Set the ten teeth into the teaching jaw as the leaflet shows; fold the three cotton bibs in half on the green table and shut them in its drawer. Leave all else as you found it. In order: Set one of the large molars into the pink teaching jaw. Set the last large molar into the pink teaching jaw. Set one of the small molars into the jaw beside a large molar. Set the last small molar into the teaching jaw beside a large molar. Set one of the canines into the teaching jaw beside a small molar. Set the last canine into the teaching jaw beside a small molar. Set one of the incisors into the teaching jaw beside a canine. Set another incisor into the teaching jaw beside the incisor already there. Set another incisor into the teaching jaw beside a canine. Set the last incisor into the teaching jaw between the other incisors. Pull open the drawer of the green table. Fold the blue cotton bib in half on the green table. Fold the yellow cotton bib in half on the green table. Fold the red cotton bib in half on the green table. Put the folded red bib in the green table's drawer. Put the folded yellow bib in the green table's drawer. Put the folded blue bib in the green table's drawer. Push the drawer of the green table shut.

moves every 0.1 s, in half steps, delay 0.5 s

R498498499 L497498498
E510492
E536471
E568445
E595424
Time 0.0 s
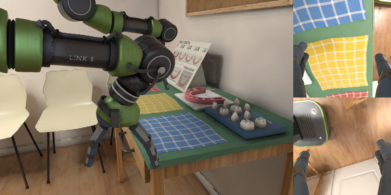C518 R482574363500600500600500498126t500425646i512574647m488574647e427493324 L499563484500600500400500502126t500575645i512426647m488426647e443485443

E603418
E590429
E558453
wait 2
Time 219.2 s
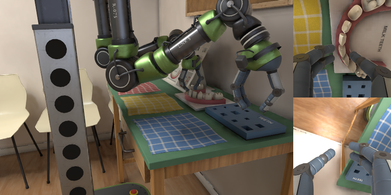C518 R563551384500600500433500575026t500478645i512521646m488522646e482537426 L548572513500600500598500518028t500523645i512478646m488478647e450537532

L454490562502468500500
L457492556500470500500
L462492549500474500500
L470494536500480500500
L478496525502486502500
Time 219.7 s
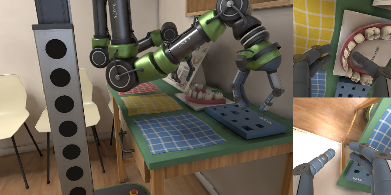C518 R563551384500600500433500575026t500478645i512521646m488522646e482537426 L540566525501600499592500538040t500529645i512472646m488472647e442537534

L488496514
L495498507
hold
hold
hold
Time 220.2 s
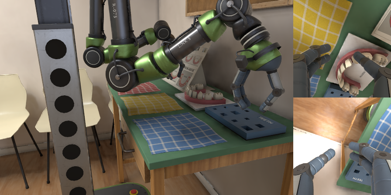C518 R563551384500600500433500575026t500478645i512521646m488522646e482537426 L531564537501600499582500557044t500531645i512470646m488470647e435536533

hold
B495499500
B486498500
B474497500
B464495500
B455494500
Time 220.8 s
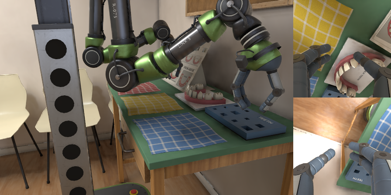C518 R563551384500600500433500575026t500478645i512521646m488522646e482537426 L530564539500600500580500560044t500531645i512470646m488470647e434536533

B447493500
B440492500
B436491500
B433491500
B431491500
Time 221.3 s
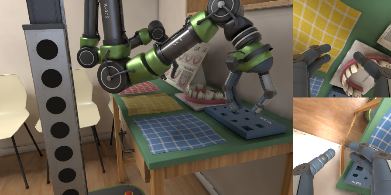C518 R555551381500600500433500575026t500478645i512521646m488522646e473537422 L521564535500600500580500560044t500531645i512470646m488470647e425536529

B431491500
B433491500
B437492500
B442493500
B449493500
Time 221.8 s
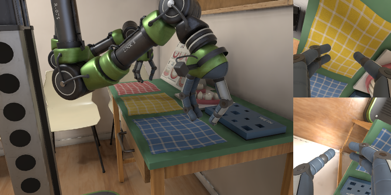C518 R526551367500600500433500575026t500478645i512521646m488522646e444537409 L492564522500600500580500560044t500531645i512470646m488470647e396536516

B457494500
B467495500
B477497500
B488498500
hold
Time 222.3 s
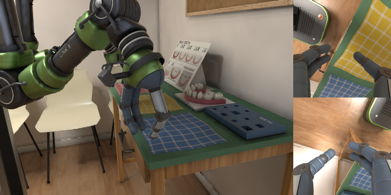C518 R494551353500600500433500575026t500478645i512521646m488522646e412537395 L460563507500600500580500560044t500531645i512470646m488470647e365536502

hold
hold
hold
hold
hold
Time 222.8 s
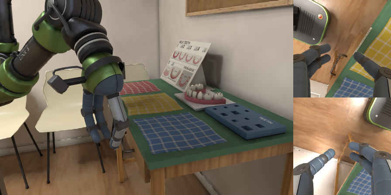C518 R479551346501600500433500575026t500478645i512521646m488522646e398537388 L445563500500600500580500560044t500531645i512470646m488470647e350536495

hold
hold
hold
hold
hold
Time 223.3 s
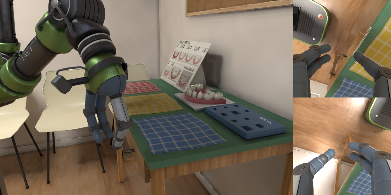C518 R480551347500600500433500575026t500478645i512521646m488522646e398537388 L446564501500600500580500560044t500531645i512470646m488470647e350536495

hold
R502502510502502498500i500501500
R509506522507504497500
R516510539513506494500
R522514552517510493500
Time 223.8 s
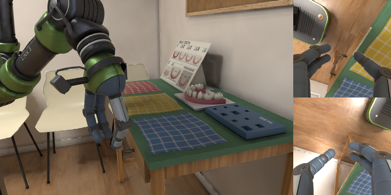C518 R480551347500600500433500575026t500478645i512521646m488522646e398537388 L446564501500600500580500560044t500531645i512470646m488470647e350536495

R530518569522512491500
R534522582526516490500
R535524590528518488500
R533524592530520488500
R530522594530520490500
R526520595531522493500
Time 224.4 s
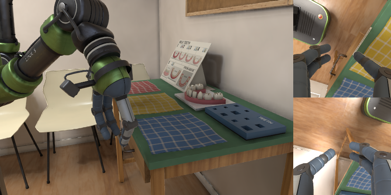C518 R483553354504600507437497577027t500478645i512522647m488522646e398537388 L446564501500600500580500560044t500531645i512470646m488470647e350536495

R521520598531522493500
R516520597533524495500
R507520598533526497500
R497520597533526499500
R486520593531528499500
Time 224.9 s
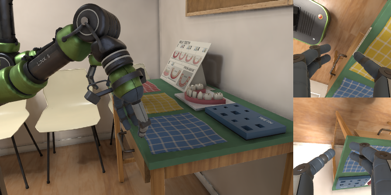C518 R491558372513596525446486583027t500478645i512522647m488522646e397537389 L446564501500600500580500560044t500531645i512470646m488470647e350536495

R477522587530528501500
R467522582530530503500
R460520577530528505500
R453520572527528506500
R449520567525528506500
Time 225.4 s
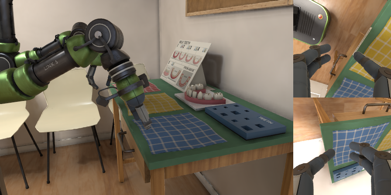C518 R494563397523586545464465586027t500478645i512522647m488522646e394537389 L446564501500600500580500560044t500531645i512470646m488470647e350536495

R448522561521528507500
R447522557519528507500
R448522551519526509500
R448522547519526509500
R453522543517524509500
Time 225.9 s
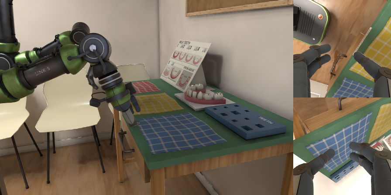C518 R487568415533576556484446582027t500478645i512522647m488522646e383536387 L446564501500600500580500560044t500531645i512470646m488470647e350536495

R455522542515524508500
R460522538513524510500
R462522537511524510500
R466522535509522509500
R470522536509522509500
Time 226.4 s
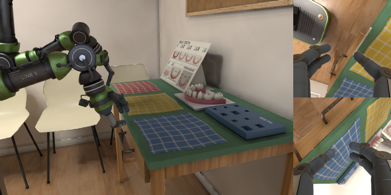C518 R476573427541570559504434575027t500478645i512522647m488522646e373534381 L446564501500600500580500560044t500531645i512470646m488470647e350536495

R475522535509522509500
R479524533508522511500
R481526533506522511500
R485524534506522511500
R487526532504524511500
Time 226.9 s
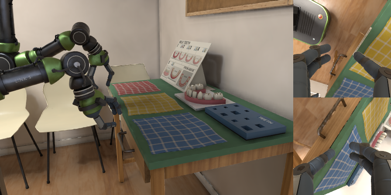C518 R468578435547568557521429567027t500478645i512522647m488522646e370532374 L446564501500600500580500560044t500531645i512470646m488470647e350536495

R487526530504524511500
R487530530504524511500
R489530531502526510500
R489530531502526512500
R490532529500528512500
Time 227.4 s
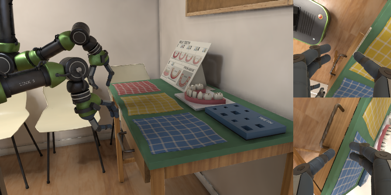C518 R463584443551569551539428557027t500478645i512522647m488522646e374533370 L446564501500600500580500560044t500531645i512470646m488470647e350536495

R490534527500530512500
R492538525498532512500
R492538523496534514500
R495540521496534514500
R497536520494532513500
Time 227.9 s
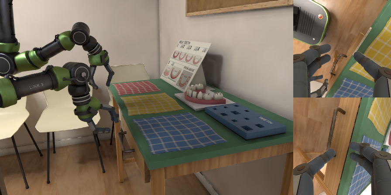C518 R461590449555572542555431546027t500478645i512522647m488522646e380534371 L446564501500600500580500560044t500531645i512470646m488470647e350536495

R500532516495528509500
R500524512495522507500
R501518506497516506500
R501508504
hold
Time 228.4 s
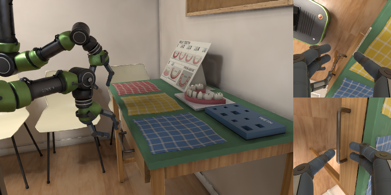C518 R460599455556578526572438531027t500478645i512522647m488522646e388536377 L446564501500600500580500560044t500531645i512470646m488470647e350536495

hold
hold
R498498500500500500500
R498500500
R502504500
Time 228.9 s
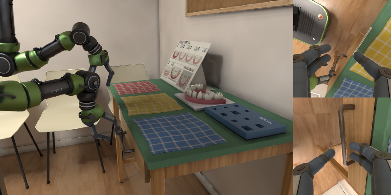C518 R460604457556582516578442523027t500478645i512522647m488522646e393537382 L446564501500600500580500560044t500531645i512470646m488470647e350536495

R506508501
R510512502
R514518504
R517524505
R521528505
R523532506
R523532508500500502500
R519528505
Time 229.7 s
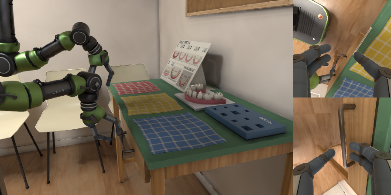C518 R462606457555582516578442523027t500478645i512522647m488522646e393537383 L446564501500600500580500560044t500531645i512470646m488470647e350536495

R517522505
R512518502
R508514501
R504506501
R502502500
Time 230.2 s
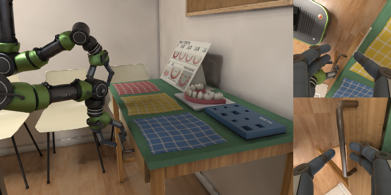C518 R467613458555582516579443523027t500478645i512522647m488522646e396537388 L446564501500600500580500560044t500531645i512470646m488470647e350536495

hold
hold
hold
hold
hold
